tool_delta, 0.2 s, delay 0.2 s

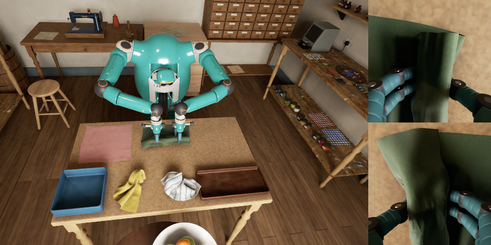R -95 979 867, 0 100 0, -12 0 99, 41, tips 0 -28 145, 12 30 146, -12 29 146. L 32 978 886, -2 100 0, 14 0 -99, 33, tips 0 25 145, 12 -25 146, -12 -25 146. Base. Camera 1000, 5 69 72, 100 -7 0

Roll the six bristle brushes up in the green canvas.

R500502500500500500499t500499501i500498500m500498500 L500500500500500500499t500500500i500500500m500501500 B500500500
